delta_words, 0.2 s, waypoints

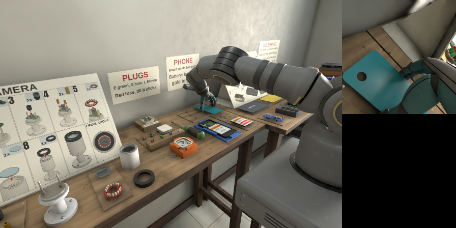R 176 342 860, 0 100 0, 80 0 60, 69, tips 13 1 104, 18 82 105, 4 83 105. Base. Camera 357, -2 39 92, 100 5 0

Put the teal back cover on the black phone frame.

R up 3 tipaway 0 close 15t501510500i500492501m500495500 B500500500
